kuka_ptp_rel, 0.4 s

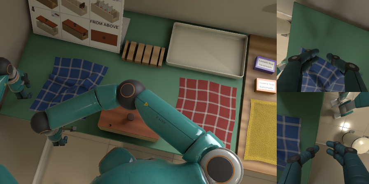R joints 100 -3 -84 67 84 -78 -72, 353 205 45, 1 0 -100, -96 28 -1, 17, tips 0 -18 145, 12 17 147, -12 16 147. L joints 71 50 -53 66 -107 88 12, 582 300 47, 0 0 -100, 96 -26 0, 19, tips 0 18 145, 12 -18 147, -12 -18 147. Torso joints 464. Base. Camera 86 -32 1121, 30 -9 -95, -32 -95 -1

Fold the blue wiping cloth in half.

R: PTP_REL {A1 -0.09, A2 -0.14, A3 0.02, A4 -0.61, A5 0.11, A6 0.03, A7 -0.51}
R: GRIP(17.6)
L: PTP_REL {A1 0.19, A2 -0.39, A3 -0.09, A4 -0.92, A5 -0.02, A6 -0.08, A7 -0.48}
L: GRIP(19.1)
SET_base({forward 4.0, left 3.2, turn_left -2.23})
